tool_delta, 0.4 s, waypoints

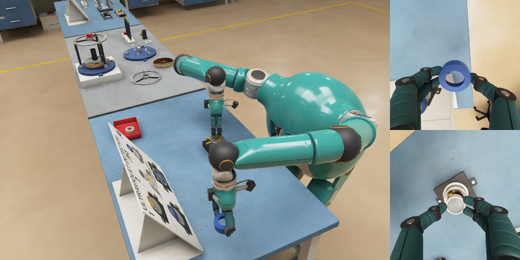R 49 756 1057, 0 100 0, -8 0 -100, 29, tips 0 -24 145, 12 23 147, -12 22 147. L 43 723 574, 1 100 0, 22 0 -98, 47, tips 0 33 145, 12 -31 146, -12 -31 146. Base. Camera 861, -3 58 81, 100 5 0

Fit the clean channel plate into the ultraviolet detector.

R499500505500500500485t500513495i500489497m500489497 L500500500499500500486t500470490i500526491m500524493 B500500500
